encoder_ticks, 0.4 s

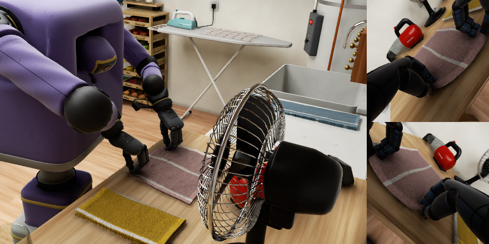R joints 76 20 -123 128 -158 98 -49, 325 -93 17, 5 -1 -100, 99 -16 6, 1, tips 16 28 106, 26 45 107, 7 45 107. L joints 33 34 -65 120 16 -67 42, 384 68 17, 5 -4 -100, -85 53 -6, 0, tips 18 -30 106, 26 -46 107, 7 -46 107. Torso joints 443. Camera 653 -939 580, -20 89 -42, 97 24 4
2915,2273,650,3501,247,3166,1488,1,16,28,106,26,45,107,7,45,107,2420,2432,1303,3408,2228,1283,2526,0,18,-30,106,26,-46,107,7,-46,107,443

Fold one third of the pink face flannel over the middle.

2929,2289,661,3513,269,3148,1478,0,20,63,90,26,25,95,7,33,101,2437,2426,1307,3409,2256,1256,2519,0,20,-62,90,26,-25,94,7,-33,100,443
